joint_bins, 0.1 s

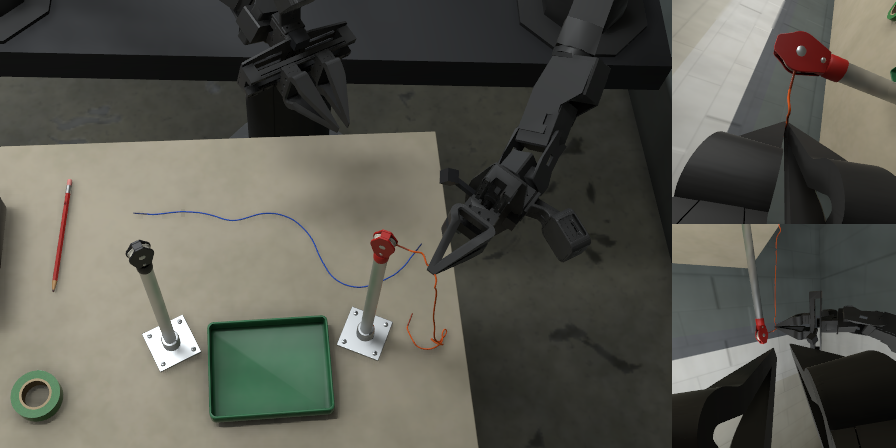R joints 63 28 81 70 -32 -73, 445 67 280, 83 55 -10, -56 82 -16, 14. L joints 22 23 91 142 27 -51, 632 175 281, 78 -62 -4, -8 -4 -100, 1. Camera 1031 22 1178, -45 4 -89, 1 100 4

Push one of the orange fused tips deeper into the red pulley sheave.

128 128 128 128 128 128 53 128 128 128 128 128 128 0
